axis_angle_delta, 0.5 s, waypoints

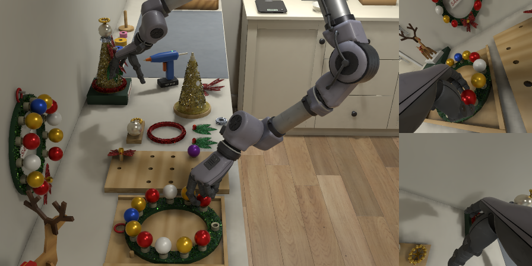R 615 96 163, 0 0 -100, 100 0 0, 96, tips 15 -12 123, 26 105 124, 5 106 125, -16 106 122, -40 102 103. L 167 484 61, 0 0 -100, -64 -76 0, 32, tips 15 -24 124, 23 -71 126, 5 -71 125, -12 -43 56, -28 -40 51. Base. Camera -259 1549 935, 33 -80 -51, -92 -39 1

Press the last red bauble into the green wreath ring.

right position: 0.0 0.0 0.0
left position: 0.1 -0.1 0.5; rotation: 0.74 -0.13 -0.66 0.1; gripper: 3.4; thumb: 0.0 0.1 0.0; index: 0.0 -0.1 0.0; middle: 0.0 -0.1 0.0; ring: 0.0 0.0 0.0; little: 0.0 0.0 0.0
